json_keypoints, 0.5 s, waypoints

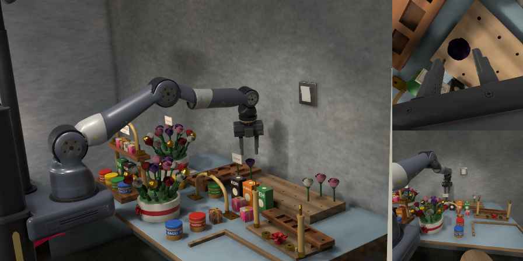R 741 -109 968, 8 10 -99, 80 -60 0, 44. Base. Camera -514 -1550 1557, 56 79 -25, 81 -59 -7
{"arm": {"points": [731.8, -120.6, 1086.6, 715.3, -89.3, 967.5, 766.7, -128.0, 967.5]}, "base": [0.0, 0.0, 0.000]}

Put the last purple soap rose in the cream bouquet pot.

{"arm": {"points": [736.6, -112.5, 1038.2, 720.6, -84.6, 918.2, 771.9, -123.4, 919.6]}, "base": [0.1, 0.0, 0.000]}
